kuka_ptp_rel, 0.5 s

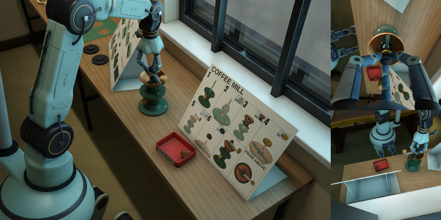R joints -5 10 94 -1 64 46, 462 40 205, 0 0 -100, 76 -65 0, 21, tips 0 -19 146, 17 9 146, -16 10 146. Torso joints 155. Camera -314 -752 988, 54 50 -67, 68 -74 -1

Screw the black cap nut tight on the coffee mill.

PTP_REL {A1 -0.02, A2 -0.09, A3 0.30, A4 -0.06, A5 -0.29, A6 59.46}
GRIP(6.7)
SET_index({index_x -1.1, index_y 1.5, index_z -0.7})
SET_middle({middle_x -1.5, middle_y -1.8, middle_z -0.1})
